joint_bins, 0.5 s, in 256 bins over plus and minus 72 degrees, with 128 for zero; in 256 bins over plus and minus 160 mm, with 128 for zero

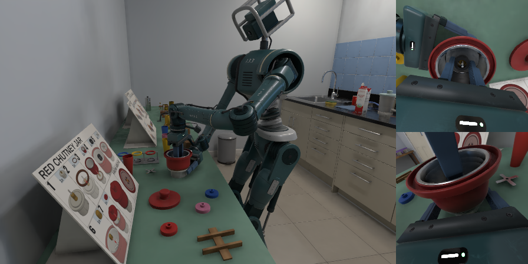R joints 26 6 -71 73 -46 -15 -102, 467 162 29, 64 72 -27, 74 -67 -1, 94. L joints 54 35 -68 93 61 -91 22, 468 163 79, 0 0 -100, 50 87 0, 33. Torso joints 444. Base. Camera 557 1110 463, -18 -95 -27, -98 18 0

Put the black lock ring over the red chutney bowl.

128 128 128 128 128 128 128 185 127 128 127 127 127 130 127 46 128 128 128 128
